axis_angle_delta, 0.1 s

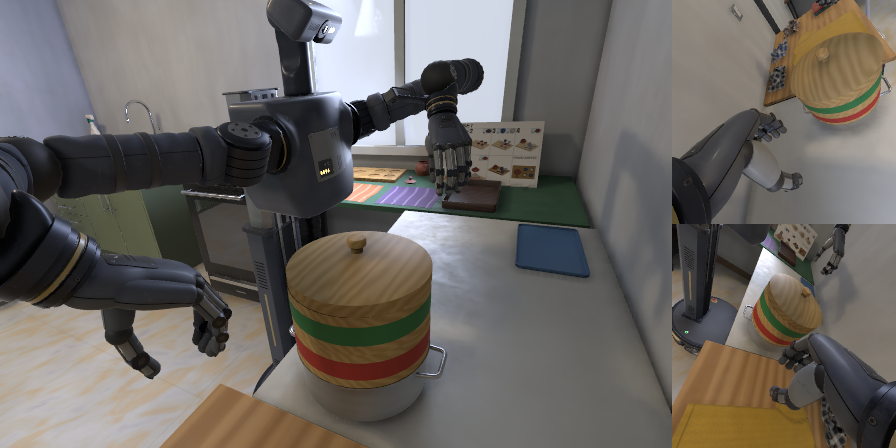R 298 -551 273, 0 0 -100, 19 98 0, 36, tips 15 21 125, 21 73 126, 4 72 125, -12 73 122, -27 75 109. L 395 -6 305, 0 -1 -100, -51 86 -1, 68, tips 15 -5 124, 21 -89 125, 4 -89 125, -13 -89 122, -28 -91 109. Base. Camera 609 -677 521, -54 75 -39, 83 55 -8

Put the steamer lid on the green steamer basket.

right position: 0.0 0.0 0.0; thumb: 0.0 0.0 0.0; index: 0.0 0.0 0.0; middle: 0.0 0.0 0.0; ring: 0.0 0.0 0.0; little: 0.0 0.0 0.0
left position: 1.2 3.3 -1.2; rotation: 0.18 -0.01 0.98 3.2; gripper: 6.9; thumb: 0.0 0.1 0.0; index: 0.0 0.0 0.0; middle: 0.0 -0.1 0.0; ring: 0.1 -0.1 0.0; little: 0.0 -0.1 0.0
base: 0.0 0.0 0.0
